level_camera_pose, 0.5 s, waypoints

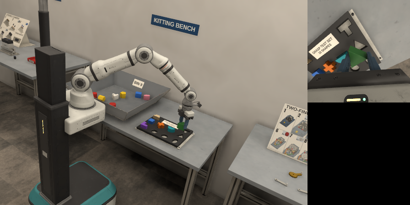R 302 840 1435, -2 100 0, 46 1 -89, 44. Base. Camera 945, 6 44 90, 99 -13 0
R575710609498600500546501411044 B500500500

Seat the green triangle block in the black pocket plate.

R577720607499600500546501411034
